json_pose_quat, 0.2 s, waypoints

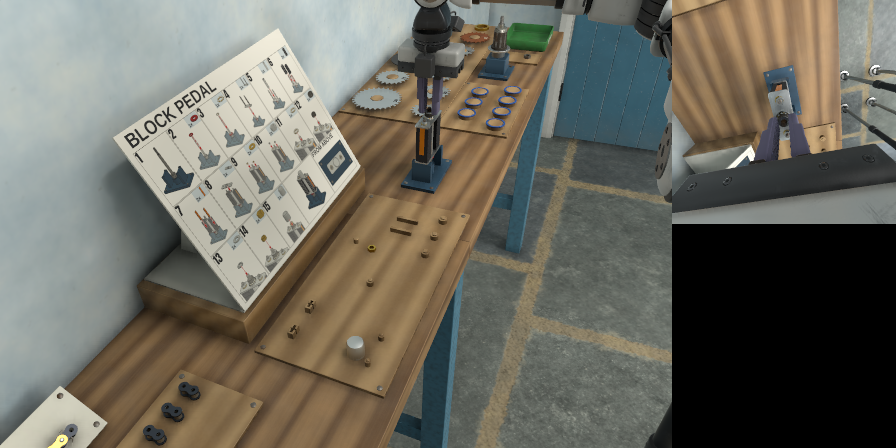R 667 -327 150, 0 -1 -100, -100 -2 0, 14. Camera 354 624 643, 39 -69 -61, -89 -45 -7
{"arm": {"position": [0.667, -0.327, 0.150], "rotation": [0.003, 0.713, -0.701, 0.003], "gripper": 0.014}}

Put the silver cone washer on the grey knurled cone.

{"arm": {"gripper": 0.025}}
